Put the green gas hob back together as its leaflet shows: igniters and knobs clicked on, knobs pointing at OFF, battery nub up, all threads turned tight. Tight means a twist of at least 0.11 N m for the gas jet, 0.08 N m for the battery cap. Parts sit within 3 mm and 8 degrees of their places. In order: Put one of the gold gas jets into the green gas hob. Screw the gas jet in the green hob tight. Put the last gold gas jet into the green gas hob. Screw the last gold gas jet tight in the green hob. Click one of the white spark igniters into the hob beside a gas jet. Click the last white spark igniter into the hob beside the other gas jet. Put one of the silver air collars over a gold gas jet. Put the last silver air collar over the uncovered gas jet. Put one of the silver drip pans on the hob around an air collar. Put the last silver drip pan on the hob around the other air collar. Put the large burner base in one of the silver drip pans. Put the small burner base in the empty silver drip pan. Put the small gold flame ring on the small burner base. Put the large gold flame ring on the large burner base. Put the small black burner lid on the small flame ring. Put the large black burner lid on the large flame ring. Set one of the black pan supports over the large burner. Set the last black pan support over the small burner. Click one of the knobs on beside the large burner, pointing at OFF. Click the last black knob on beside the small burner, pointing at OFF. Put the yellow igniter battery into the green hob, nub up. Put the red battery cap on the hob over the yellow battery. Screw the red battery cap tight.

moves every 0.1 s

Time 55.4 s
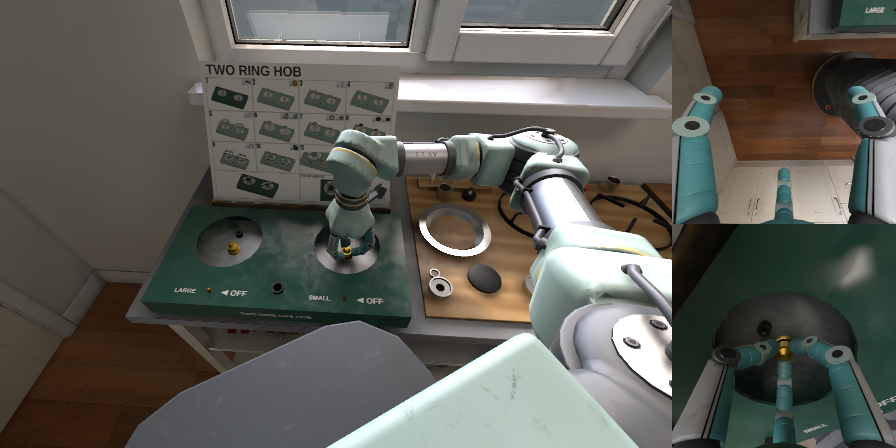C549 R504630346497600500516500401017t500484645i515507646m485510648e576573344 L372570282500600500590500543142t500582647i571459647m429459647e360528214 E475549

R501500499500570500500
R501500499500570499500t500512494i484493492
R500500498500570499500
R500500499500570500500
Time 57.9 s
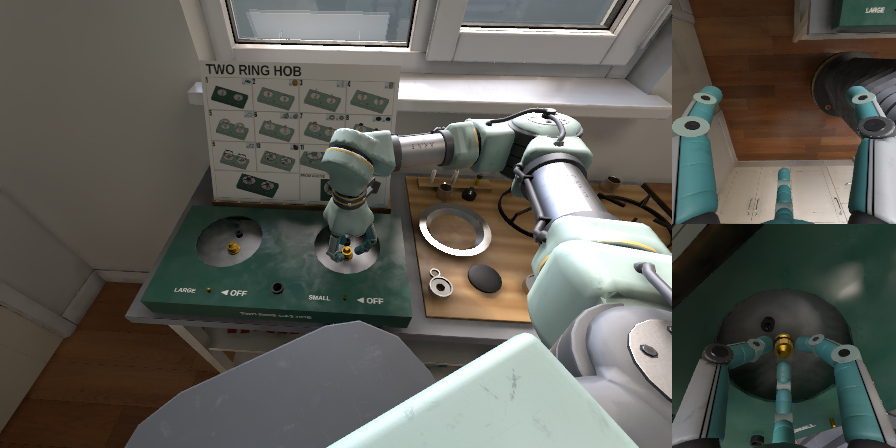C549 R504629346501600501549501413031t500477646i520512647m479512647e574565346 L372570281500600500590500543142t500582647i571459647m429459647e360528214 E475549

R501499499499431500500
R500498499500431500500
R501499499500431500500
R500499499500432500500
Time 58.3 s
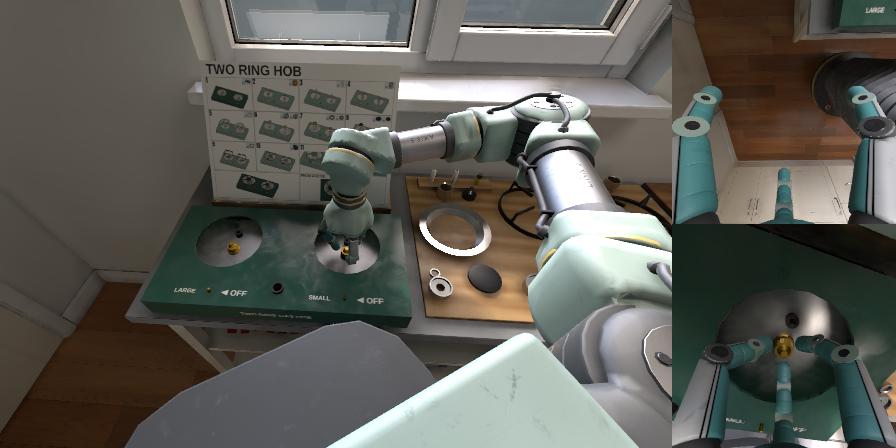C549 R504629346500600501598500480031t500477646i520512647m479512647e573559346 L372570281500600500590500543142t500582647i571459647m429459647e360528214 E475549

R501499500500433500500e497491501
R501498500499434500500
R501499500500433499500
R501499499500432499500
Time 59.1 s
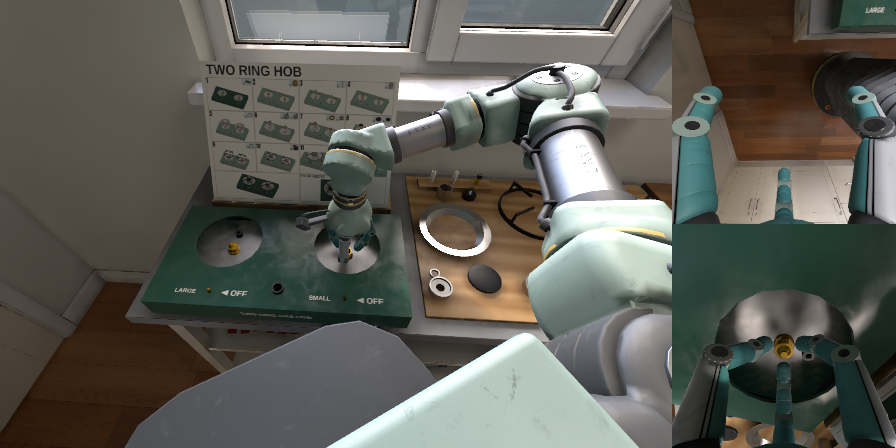C549 R504630346500600500508500600031t500477646i520512647m479512647e571550347 L372570281500600500590500543142t500582647i571459647m429459647e360528214 E475549

R501504500500434500500
R501503500500452500500
hold
hold
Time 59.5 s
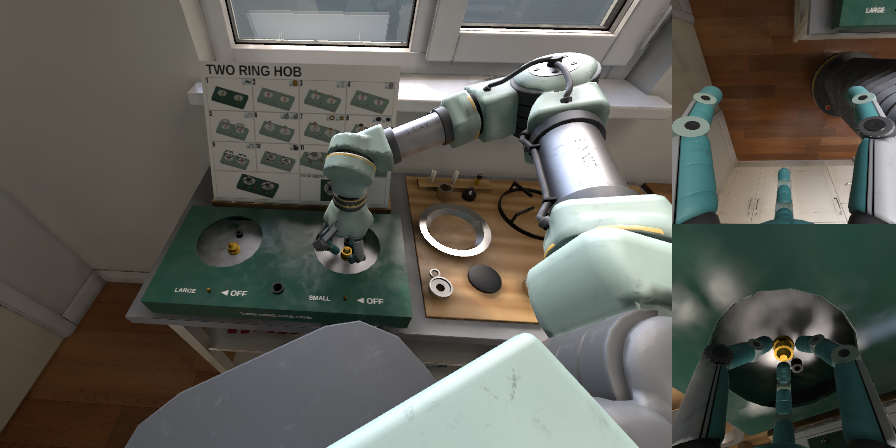C549 R504631346500600500457500590031t500477646i520512647m479512647e570547347 L372570281500600500590500543142t500582647i571459647m429459647e360528214 E475549

hold
R501499499500500500500
Rt500502501i497497500m504498500
R501499499500501500500t500504501i495497500m505497500
R501499499500502500500t500504500i495497499m505497499
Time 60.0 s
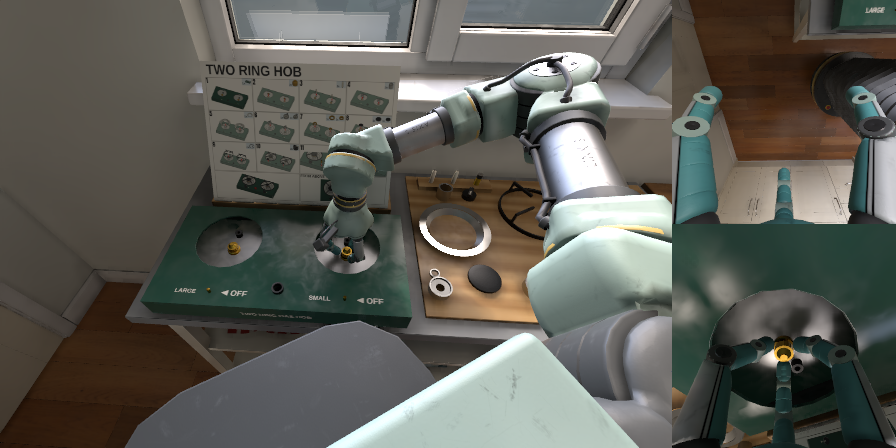C549 R504631346500600500457500590024t500479647i517510647m483510647e570547347 L372570281500600500590500543142t500582647i571459647m429459647e360528214 E475549

R500499499500503500500t500506500i495497500m505497500
R500499499500506500500t500506500i495497500m505498500
R501499499500522500500t500502499i497498499m502499499
R501499499500542500500t500506497i492495495m509495495
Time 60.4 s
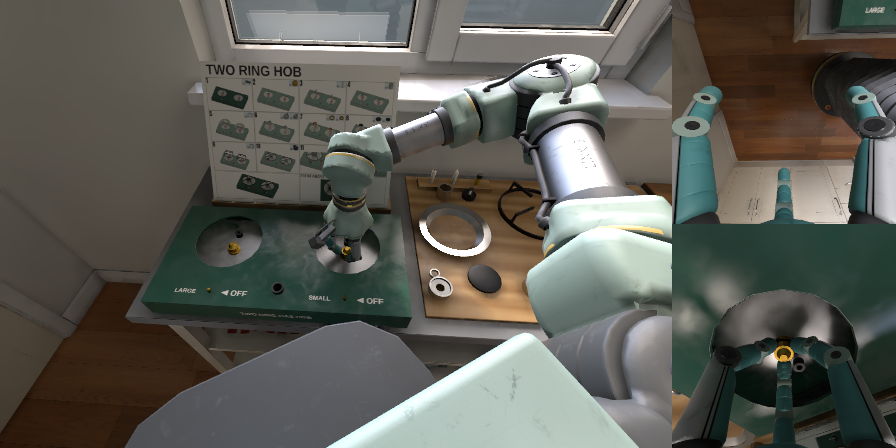C549 R504631346500600500472500596020t500482647i515508648m484510647e570548348 L372570281500600500590500543142t500582647i571459647m429459647e360528214 E475549

R501499499500558500500t500511494i485492491m515491491
R501499499500566500500t500512493i483492489m517489489
R501499499500569500500t500512494i483493491
R501498499501570500500i483493491m516488490
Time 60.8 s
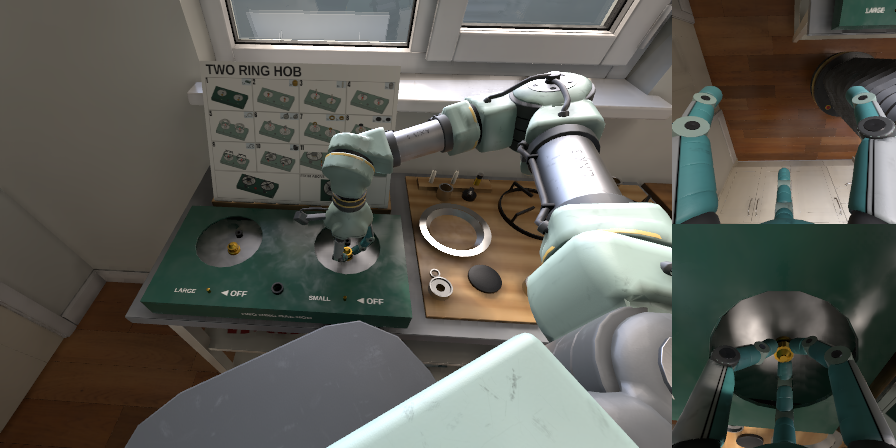C549 R504631346500600500550500586017t500483646i515507646m486509646e572553347 L372570281500600500590500543142t500582647i571459647m429459647e360528214 E475549

R501498499501569500500t500511495m515489491
R501498499501569500500i483494491m515488491
R500498499500569501500
R500498499500570501500
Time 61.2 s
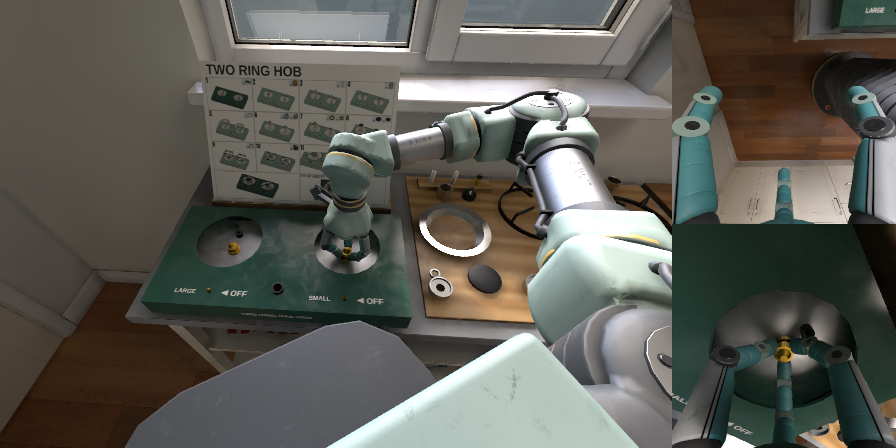C549 R504631346500600500598500518017t500483646i514508646m485509646e573558347 L372570281500600500590500543142t500582647i571459647m429459647e360528214 E475549

R500498499500569500500
R500498499500569500500
R500498499500569500500
R500498499500570500500
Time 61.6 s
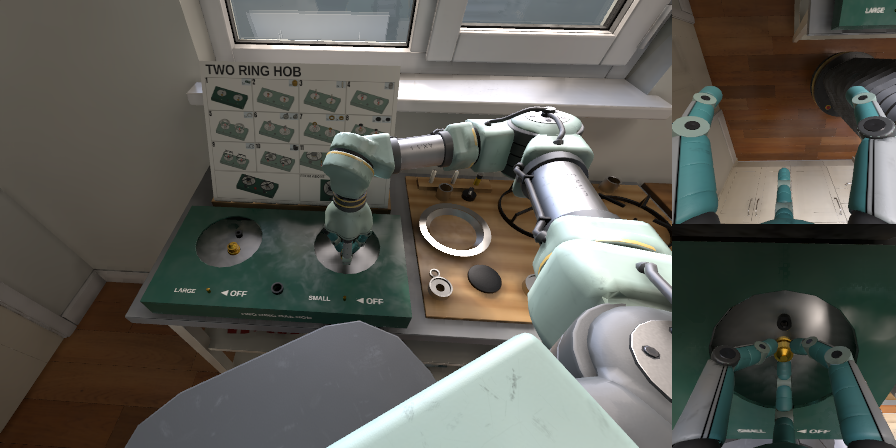C549 R504631346500600500578500438017t500483646i514508646m485509646e574564346 L372570281500600500590500543142t500582647i571459647m429459647e360528214 E475549

R500498499500570500500
R500499499500569500500
R500498499501569499500
R500498499500569499500
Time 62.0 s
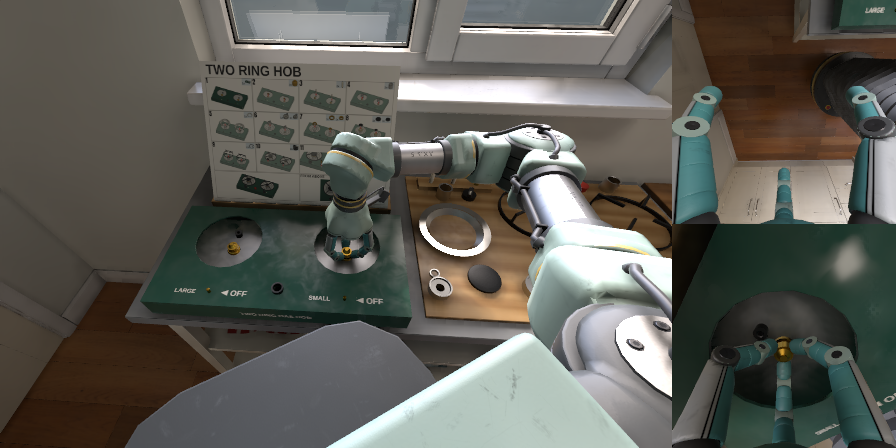C549 R504631346500600500503500400017t500483646i514508646m485509647e574571345 L372570281500600500590500543142t500582647i571459647m429459647e360528214 E475549

R500498499500570500500i483495491m516488490
R500498499500570500500
R500498499501569500500
R500498499500569500500
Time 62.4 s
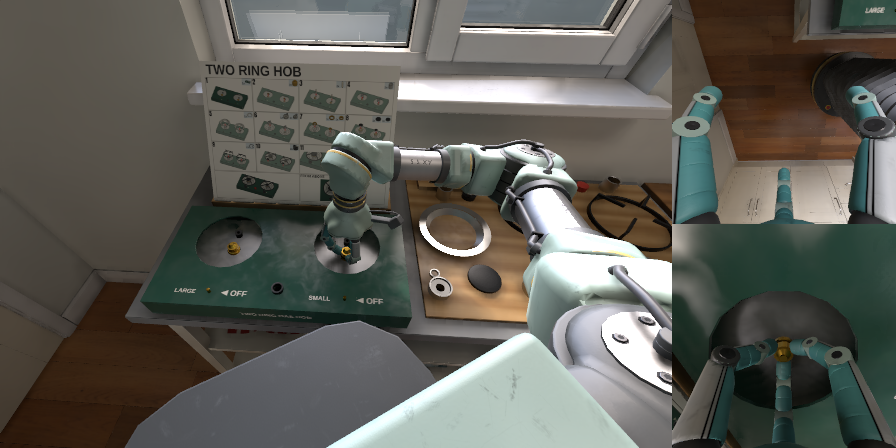C549 R504631346500600500426500432017t500483646i514508646m485508646e574577343 L372570281500600500590500543142t500582647i571459647m429459647e360528214 E475549

R500498500500569500500
R500499500500570500500
R501499500500569500500
R501498500500567500500
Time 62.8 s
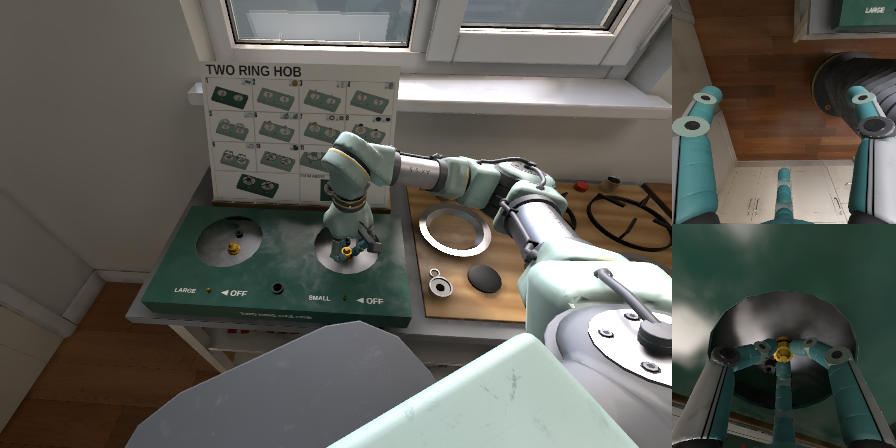C549 R504631346500600500401500512017t500483646i514508646m485508646e573585341 L372570282500600500590500543142t500582647i571459647m429459647e360528214 E475549

R501498500500548500500
hold
hold
R501498499500501500500
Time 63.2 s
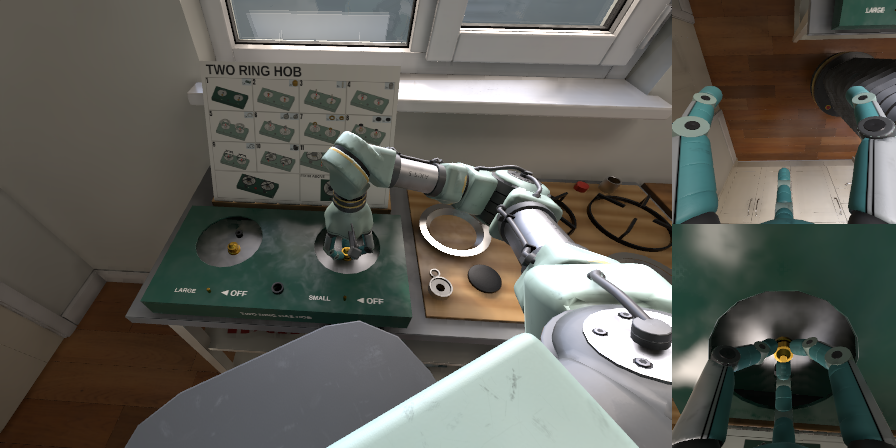C549 R504631346500600500409500542017t500483646i514508646m485508646e572588340 L372570282500600500590500543142t500582647i571459647m429459647e360528214 E475549

hold
hold
R501498499500498500500t500509496i487495493m513491492
R501497499500493500500t500503499i495498498m505497498
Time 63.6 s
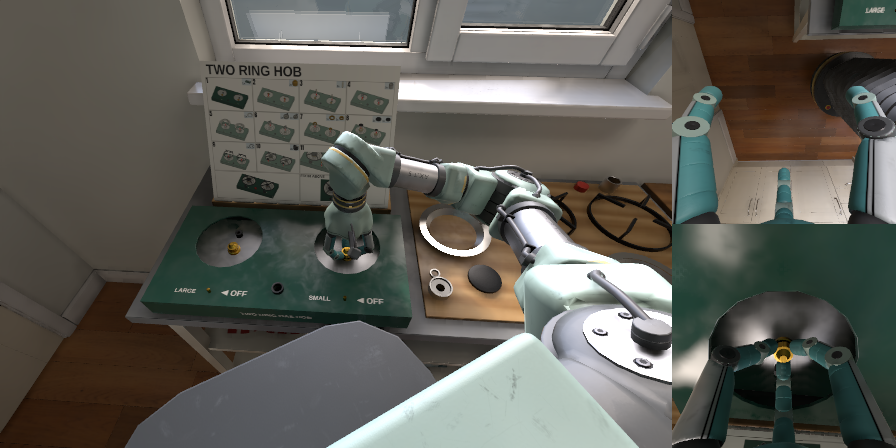C549 R504631346500600500409500542018t500483646i514509646m484508647e572588340 L372570281500600500590500543142t500582647i571459647m429459647e360528214 E475549

R501494500500475500500t500499500i501500500m499500500
R501492500500455500500t500498500i502501500m499501500
R501493500500440500500t500497500i503501500m498502500
R501496499500433500500t500497500i503502500m497502500
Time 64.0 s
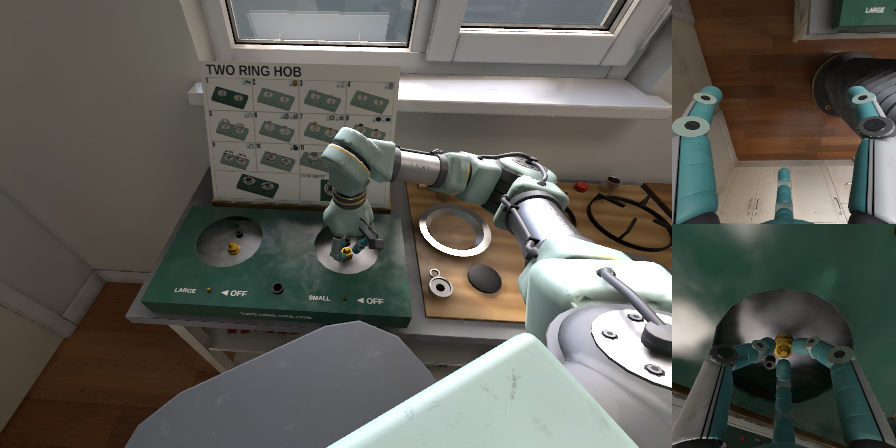C549 R504629346500600500401500488023t500480647i516510646m482510647e573583342 L372570281500600500590500543142t500582647i571459647m429459647e360528214 E475549

R501499499500432500500t500497500i504502500m496502500
R501499499500431500500
R501499499500432500500t500499500m499501500
R501499499500431501500t500499500
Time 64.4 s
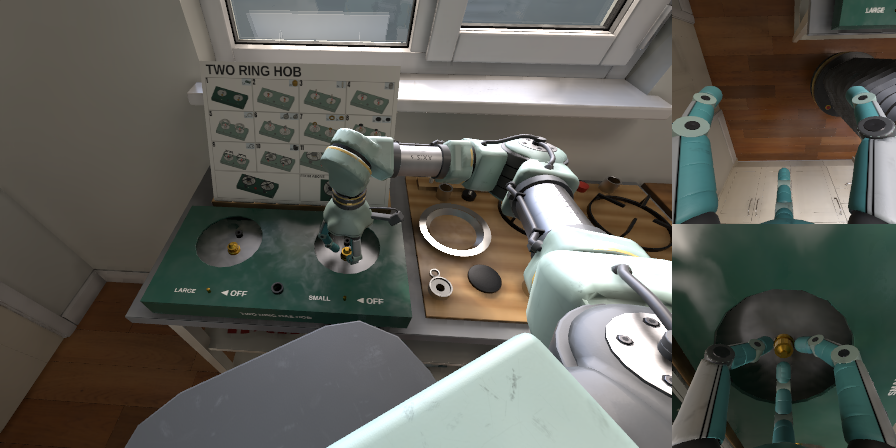C549 R504629346501600500444500417030t500477647i519512646m480511647e574575344 L372570281500600500590500543142t500582647i571459647m429459647e360528214 E475549

R501499499500431501500i501500500
R501499499500431500500
R501498499500432500500
R501498500500432500500
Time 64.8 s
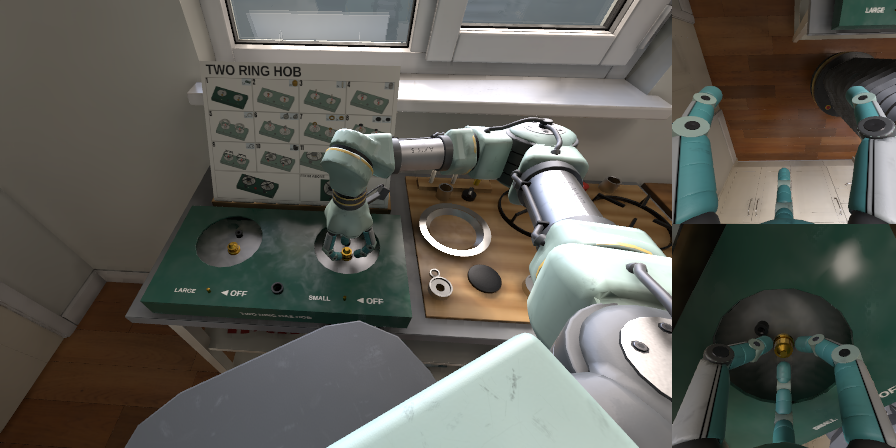C549 R504629346500600500526500403030t500477647i520512646m480511647e574569345 L372570281500600500590500543142t500582647i571459647m429459647e360528214 E475549

R501499500500432500500
R501499499500431500500
R500499499500431500500
R500498499500431500500
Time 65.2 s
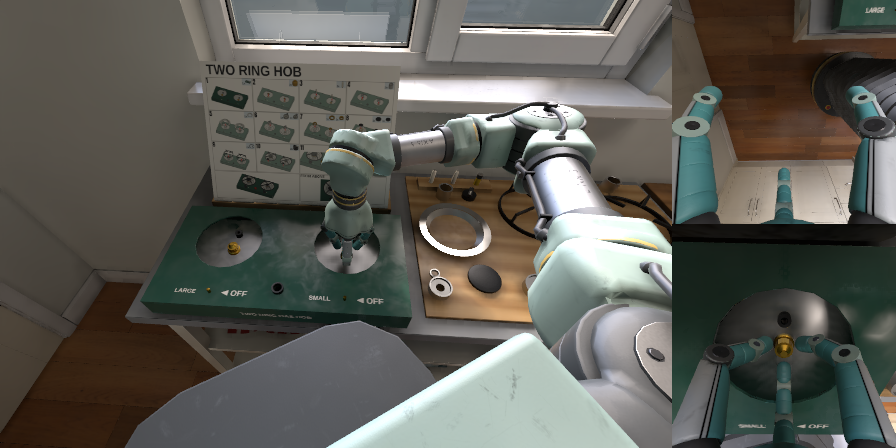C549 R504629346500600500590500456030t500477647i520512647m480511647e574562346 L372570281500600500590500543142t500582647i571459647m429459647e360528214 E475549

R501499500500431500500
R501499499500431500500
R501499499500431500500
R501498499500432500500
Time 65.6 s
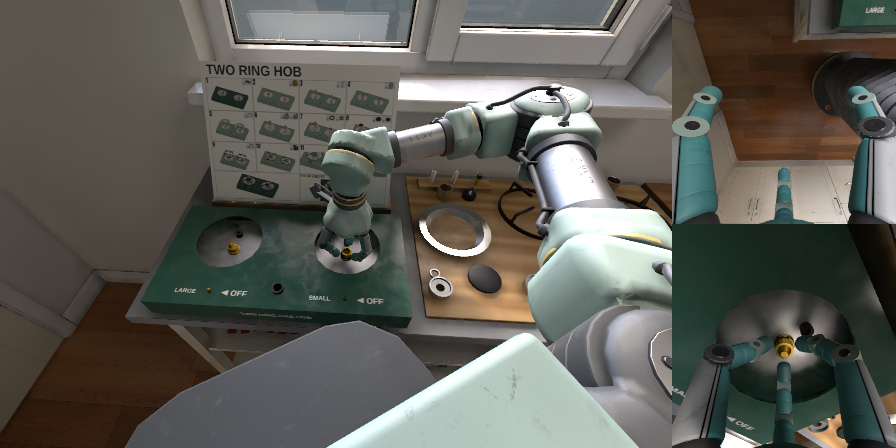C549 R504630346500600501592499539030t500477647i520512647m480511647e573557347 L372570281500600500590500543142t500582647i571459647m429459647e360528214 E475549

R501498500499432500500
R501499500499432500500
R500500499500431500500
R501501499500431501500
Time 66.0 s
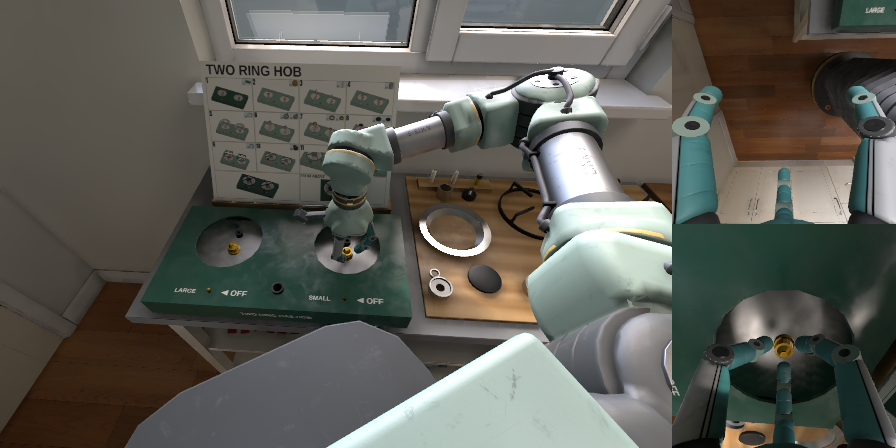C549 R504630346500600500532500595030t500477647i520512647m480511647e572551347 L372570281500600500590500543142t500582647i571459647m429459647e360528214 E475549

R501503499500431501500
R501504500500435500500
R501503499500455500500
R501500500500478500500
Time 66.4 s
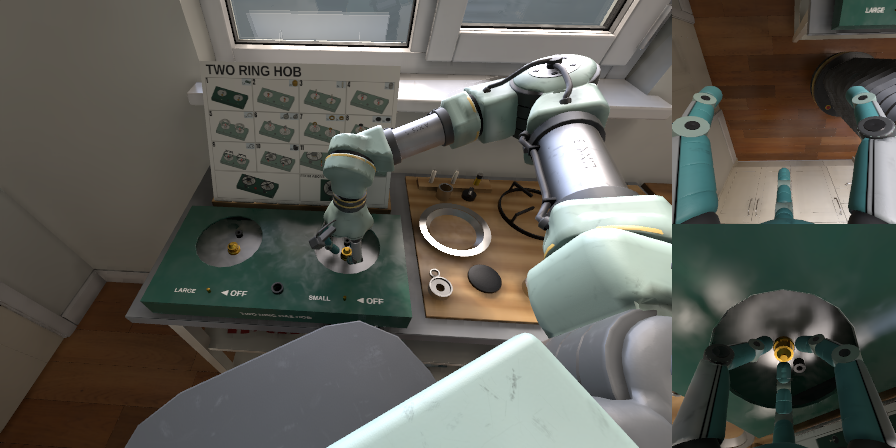C549 R504631346500600500463500593030t500477647i520512647m480511647e570548347 L372570281500600500590500543142t500582647i571459647m429459647e360528214 E475549

R501499499
hold
hold
R501499499500501500500t500505500i496497500m505497500
R500499499500502500500
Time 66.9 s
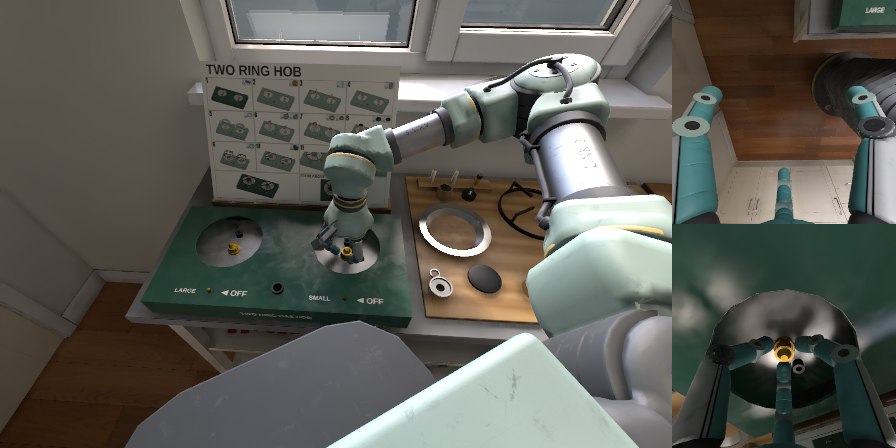C549 R504631346500600500462500592026t500479647i519511647m482510647e570547347 L372570281500600500590500543142t500582647i571459647m429459647e360528214 E475549

R500499499500503500500t500505500i496498500m505497500
R500499500500507500500t500505500i496498500m505497500
R501499499500524500500t500505500i496498500m501500499
R501499499500544500500t500501500i499500500m503499499
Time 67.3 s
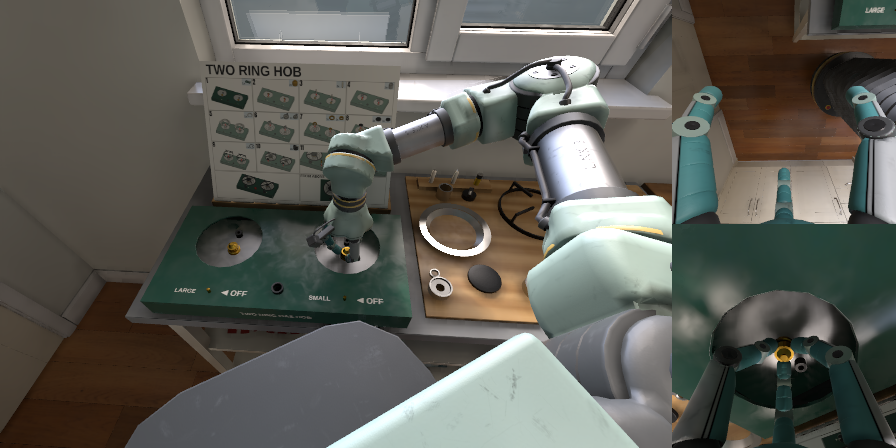C549 R504631346500600500479500598020t500483648i516509647m484510648e570548348 L372570281500600500590500543142t500582647i571459647m429459647e360528214 E475549

R501500499500560500500t500505497i493497496m509495495
R501500500500566500500t500509495i488494493m514491493
R501500500500569500500t500511494i486493492m515490491
R501499500501569500500t500511495i484493492m516490492
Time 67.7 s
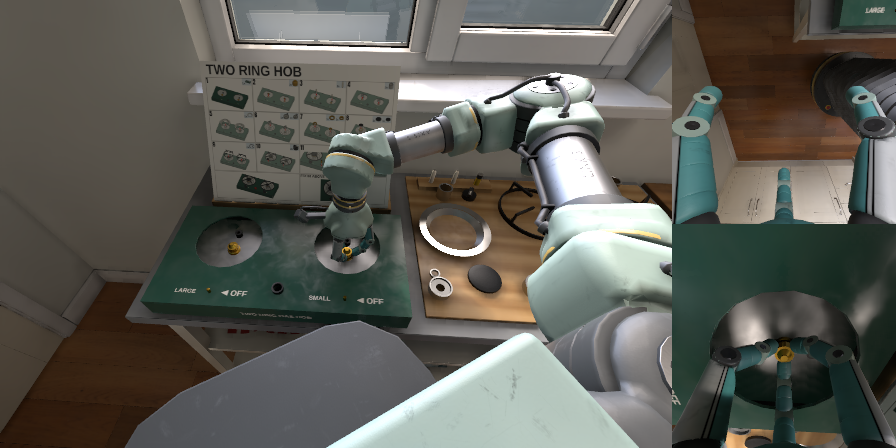C549 R504631346500600500556500583017t500484646i516508646m485508647e572553347 L372570281500600500590500543142t500582647i571459647m429459647e360528214 E475549

R501499499501569500500t500513494i483493491m517489490
R501499499500569500500
R501499499500570500500
R501499499500570500500t500512494
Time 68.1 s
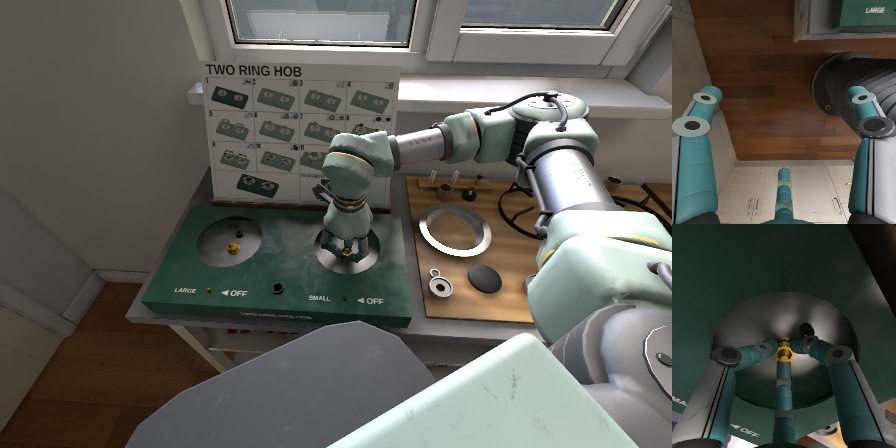C549 R504631346500600500599500511017t500484646i515508646m485508647e573559347 L372570281500600500590500543142t500582647i571459647m429459647e360528214 E475549

R501499499500570500500
R501499499500569500500
R501499499500569500500
R501499499500569500500
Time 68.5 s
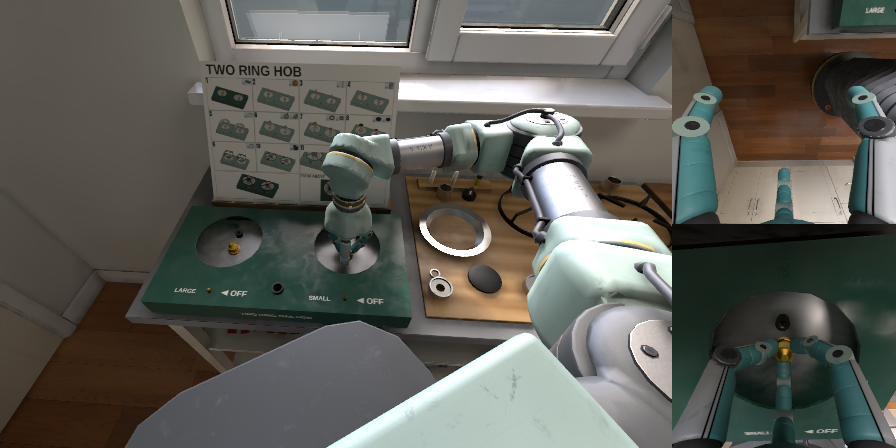C549 R504631346500600500573500432017t500484646i515507646m485508647e574565346 L372570281500600500590500543142t500582647i571459647m429459647e360528214 E475549

R501499499500569500500
R501499498500569500500i482494491
R501499498500570500500
R500499498500570500500
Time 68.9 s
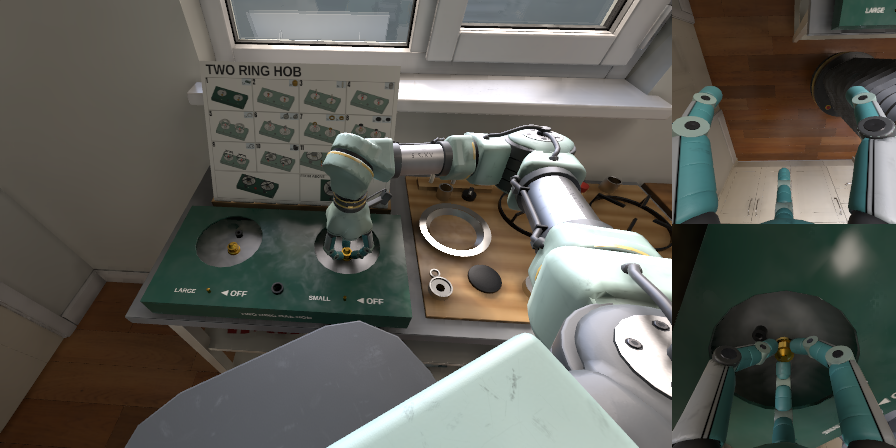C549 R504631346500600500496500400017t500484646i515508646m485508647e575571344 L372570281500600500590500543142t500582647i571459647m429459647e360528214 E475549

R500499498500569500500
R500499499500569500500
R500498499500569500500
R500499499500569500500
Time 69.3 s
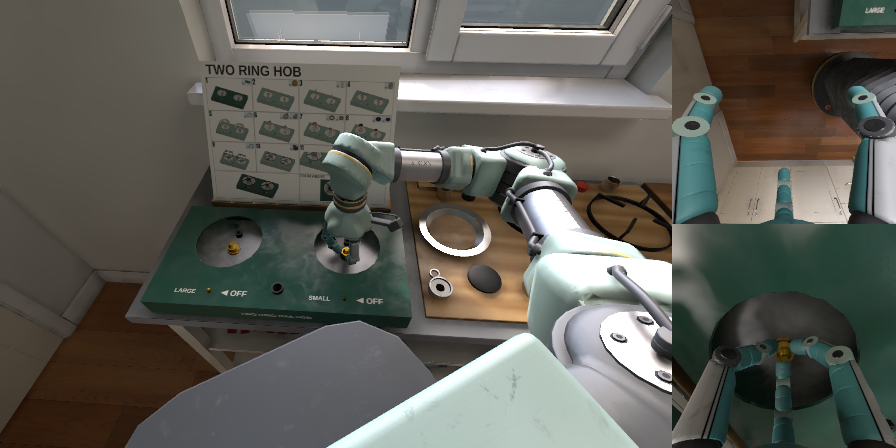C549 R504631346500600500422500438017t500484646i515508646m485507647e574578343 L372570281500600500590500543142t500582647i571459647m429459647e360528214 E475549

R500499499500569500500
R500499499500569500500m518491491
R500498499500570500500
R500499499500566500500
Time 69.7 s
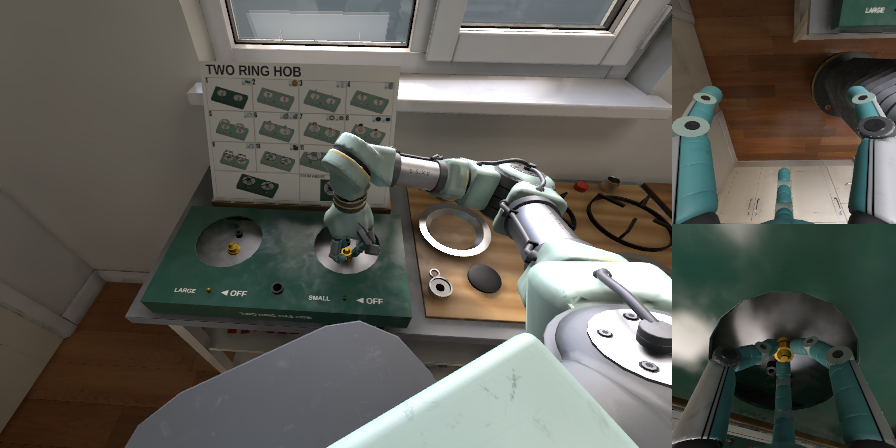C549 R504631346500600500402500519017t500484646i515508646m485508647e573585341 L372570281500600500590500543142t500582647i571459647m429459647e360528214 E475549

R500499499500546500500
hold
hold
Rt500511495i486495493m516493492
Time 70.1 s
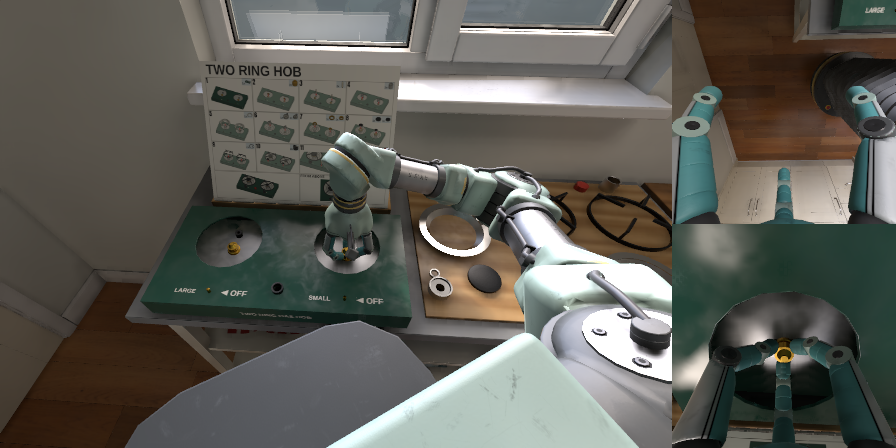C549 R504632346500600500412500547017t500484646i515508646m485508647e572589340 L372570282500600500590500543142t500582647i571459647m429459647e360528214 E475549

R500499500500500500500t500509496i488496494m513494493
Rt500506497i491497496m510495495
R500498500500499500500t500502499i497499499m504498499
R500497500500494500500t500499500i501500500m499500500
R501495499500476500500t500499500i502501500m498501500
R501493499500456500500t500498500i502502500m498502500
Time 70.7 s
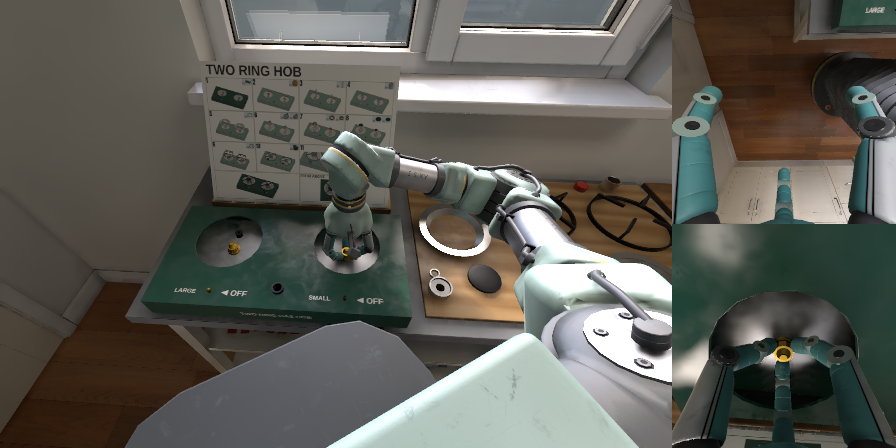C549 R504631346500600500408500538021t500481647i516509646m483508647e572587340 L372570282500600500590500543142t500582647i571459647m429459647e360528214 E475549

R501493499500441500500t500497500i503502500m497503500
R501496499500436500500t500495499i503502500m496503499
R501498499500435500500t500497500m498502499
R501499499500434500500t500498500
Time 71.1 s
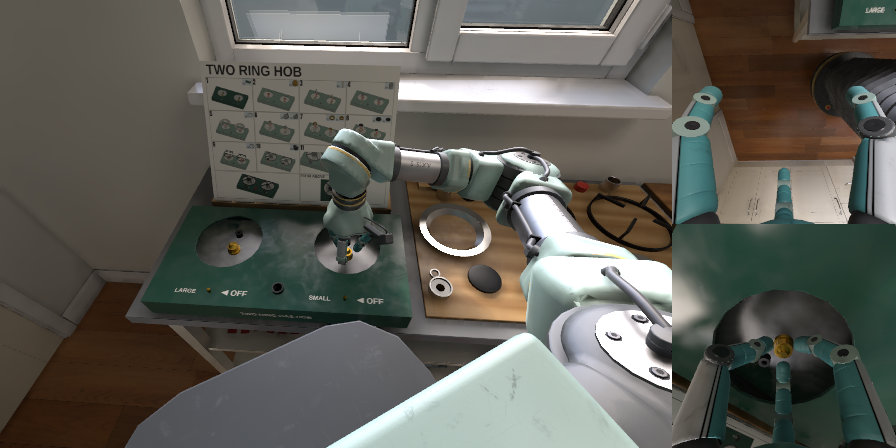C549 R504630346500600500406500465029t500477646i519511646m479511647e573580343 L372570282500600500590500543142t500582647i571459647m429459647e360528214 E475549

R501499499499434500500i501501500
R501499499499434500500
R501499500500434500500
R501498500500434501500
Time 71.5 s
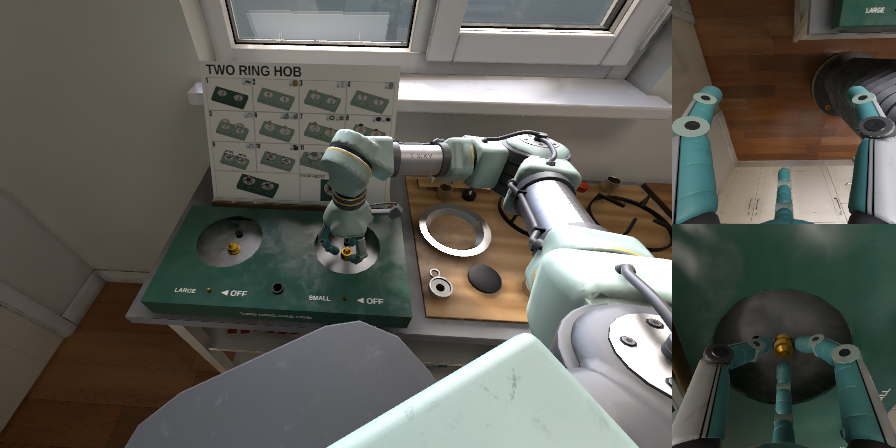C549 R504630346500600500462500407030t500477647i520512646m480511646e574573344 L372570281500600500590500543142t500582647i571459647m429459647e360528214 E475549

R501498499500434501500
R501499499500434500500
R501499499500434500500
R500499499500434500500
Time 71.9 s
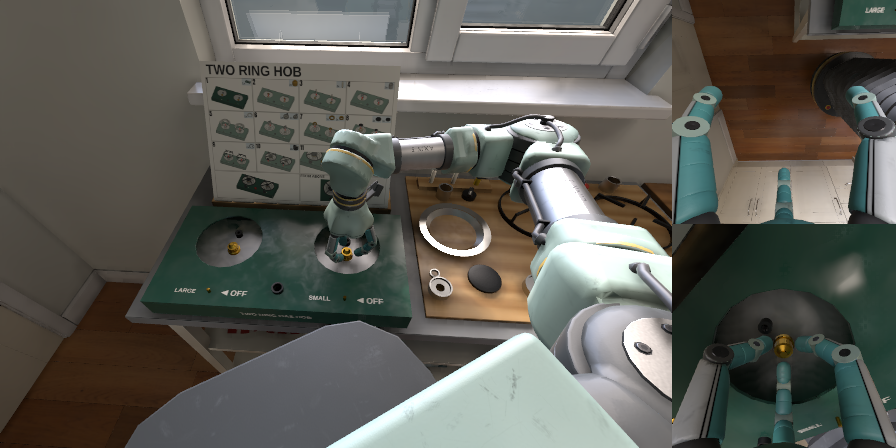C549 R504630346500600500542500409031t500477647i520512646m480511646e574567345 L372570281500600500590500543142t500582647i571459647m429459647e360528214 E475549

R500498499500434500500
R501499499500434500500
R501499499500434500500
R501499500500434500500
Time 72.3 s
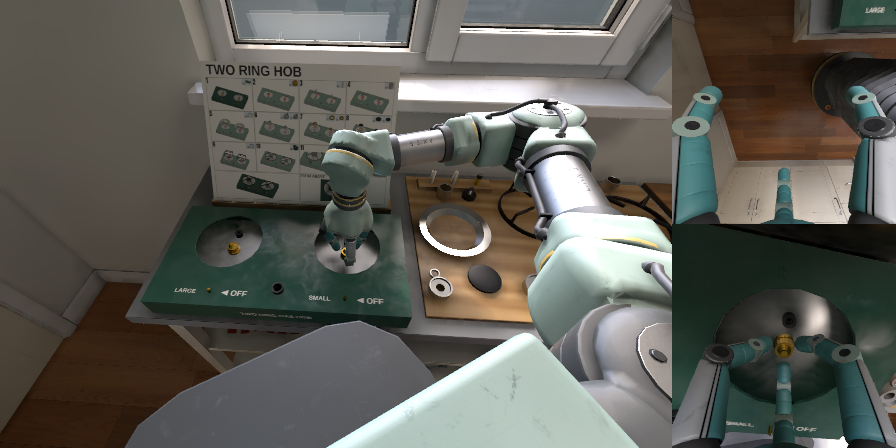C549 R504630346500600500595500469031t500477647i520512646m480511646e573561346 L372570281500600500590500543142t500582647i571459647m429459647e360528214 E475549

R501499500500434500500
R501501500500434500500
R501503499500434500500
R501504499499438500500
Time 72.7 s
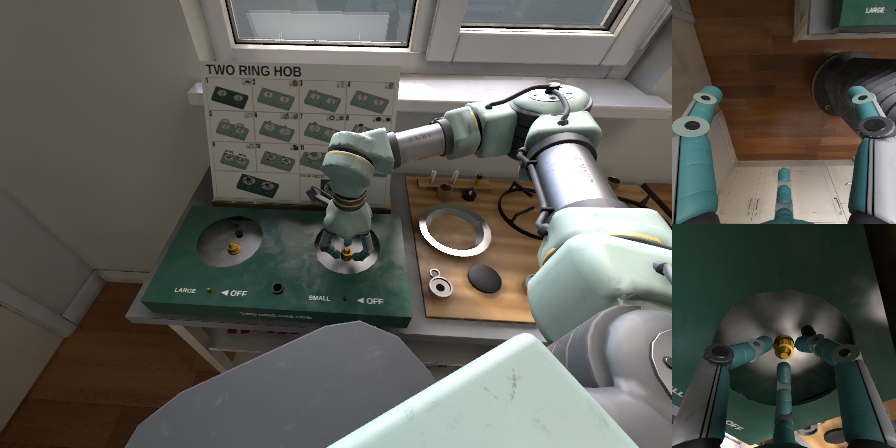C549 R504631346500600500587499549031t500477647i520512646m480511646e572556347 L372570281500600500590500543142t500582647i571459647m429459647e360528214 E475549

R501503499500457500500
R501501500500479500500
hold
hold
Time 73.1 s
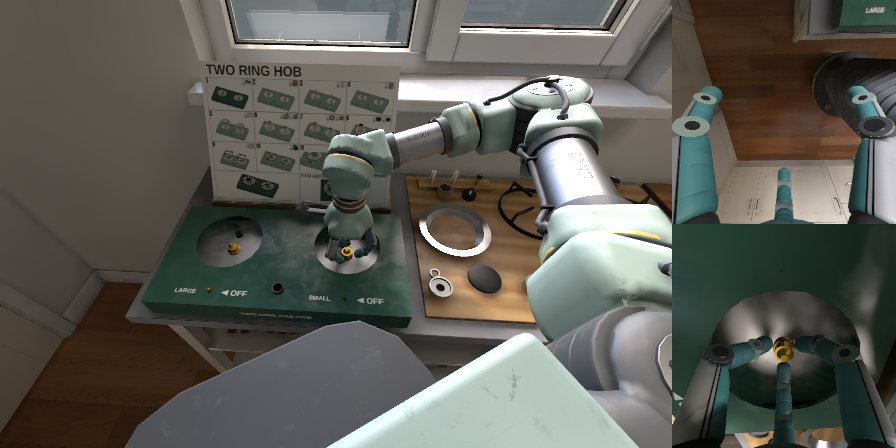C549 R504631346500600500563499578030t500477647i520512646m480511646e572554347 L372570281500600500590500543142t500582647i571459647m429459647e360528214 E475549

R500499499
Rt500504500i497498500m504498500
R501499499500501500500t500505500
R501499499500502500500t500505500i497498500m504498500
R501499499500503500500t500505500i496498500m504498500
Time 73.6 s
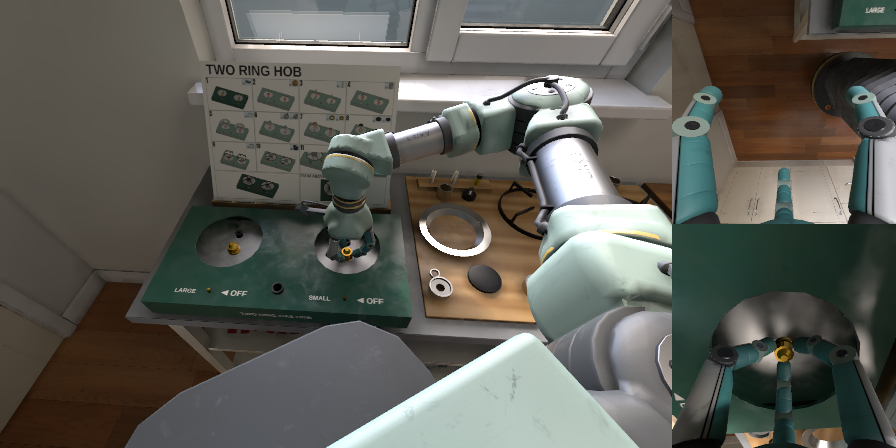C549 R504631346501600500564499577023t500481647i517510646m483510647e572554347 L372570281500600500590500543142t500582647i571459647m429459647e360528214 E475549

R501499499500507501500t500505500i497498500m504498500
R501499499500522501500t500500499i499499500m501500500
R501499499500539501500t500506497i492495496m509495495
R501499499500553500500t500513493i483491490m517490490
